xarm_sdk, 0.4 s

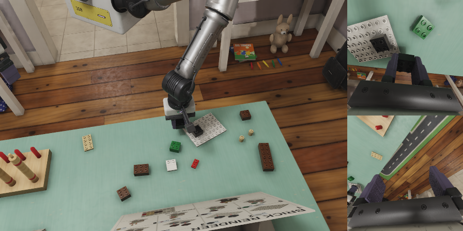R 542 95 294, 0 0 -100, 0 -100 0, 94. L 303 542 67, 1 -1 -100, 63 -78 1, 30. Base. Camera 775 846 805, -51 -36 -78, -52 85 -5
right.set_servo_cartesian([542.3, 94.5, 294.3, -179.9, 0.0, 0.0])
right.set_gripper_position(850)
left.set_servo_cartesian([303.5, 542.3, 67.4, 179.5, -0.1, 39.0])
left.set_gripper_position(275)
base.move(0.0, 0.0, 0.0)

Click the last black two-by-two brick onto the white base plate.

right.set_servo_cartesian([542.3, 94.5, 294.4, -180.0, 0.0, 0.0])
left.set_servo_cartesian([245.2, 599.2, 72.2, 179.8, 0.1, 55.5])
left.set_gripper_position(10)
base.move(0.0, -0.1, 0.0)
